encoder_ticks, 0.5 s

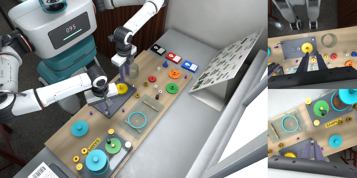R joints 97 30 -97 104 -85 85 -80, 433 -97 104, 1 0 -100, -44 -90 0, 14. L joints 103 34 -97 118 -80 85 -91, 368 103 131, 0 0 -100, -10 100 0, 30. Torso joints 307. Base. Camera 820 -324 909, -38 42 -82, 73 68 0
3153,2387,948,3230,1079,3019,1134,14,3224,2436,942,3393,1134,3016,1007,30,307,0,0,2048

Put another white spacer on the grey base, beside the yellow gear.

3144,2356,955,3234,1075,3019,1043,0,3218,2667,915,3397,1102,3041,824,30,307,0,0,2048
